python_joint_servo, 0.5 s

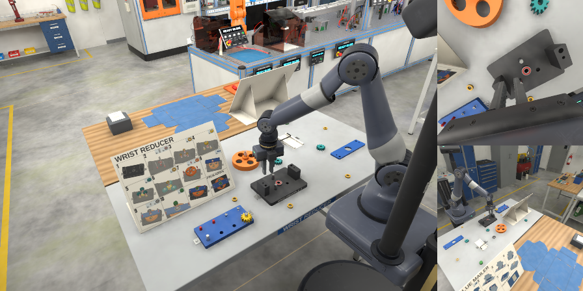R joints -34 32 95 -1 53 49, 406 234 98, 1 -1 -100, -25 -97 0, 19. Torso joints 526. Base. Camera -292 804 834, 74 -38 -56, -51 -86 -8
arm.servo_j([-0.598, 0.553, 1.659, -0.009, 0.928, 0.861])
arm.gripper.move(0.019)
torso.move(0.526)
base.move(0.000, 0.000, 0.000)

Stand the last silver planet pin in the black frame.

arm.servo_j([-0.844, 0.676, 1.481, -0.007, 0.984, 1.106])
arm.gripper.move(0.026)
